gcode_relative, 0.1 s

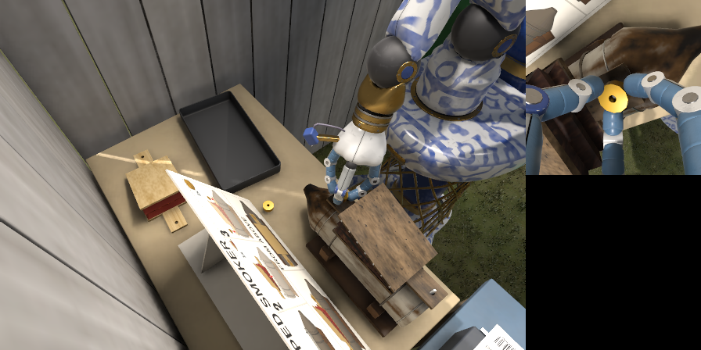R 435 77 160, 32 19 -93, -80 -47 -37, 22, tips 0 -17 146, 16 9 147, -18 10 147. Base. Camera 732 279 719, -29 -47 -83, -85 53 -1

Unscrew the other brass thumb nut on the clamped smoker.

G91 G1 X0.0 Y0.0 Z0.0 A0.2 B-0.2 C5.1 S0.0
M100 (thumb) 0.0 3.4 -2.7
M100 (index) -4.8 -2.9 -4.5
M100 (middle) 5.0 -3.3 -5.0
